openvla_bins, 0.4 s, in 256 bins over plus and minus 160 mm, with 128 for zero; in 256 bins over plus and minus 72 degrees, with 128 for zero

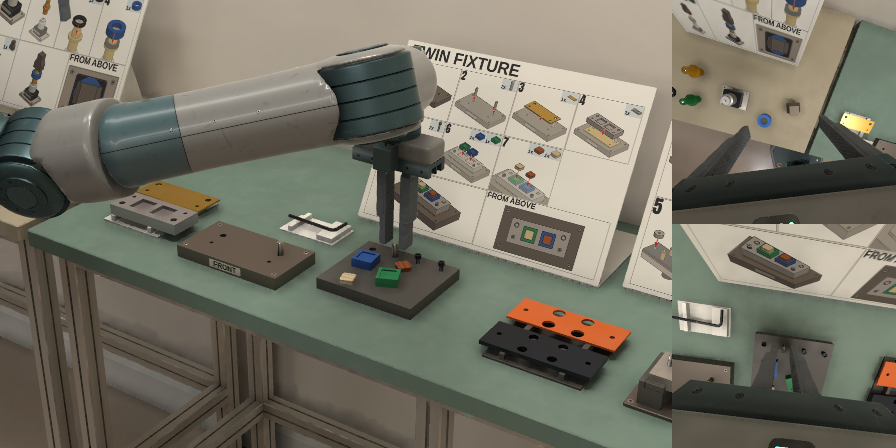R 90 19 1674, 0 89 45, 82 25 -51, 22. L -534 -367 1933, 0 89 45, 98 7 -16, 128. Camera 817, -1 -89 -45

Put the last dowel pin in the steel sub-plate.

128 132 130 128 128 128 45 128 128 128 128 128 128 255
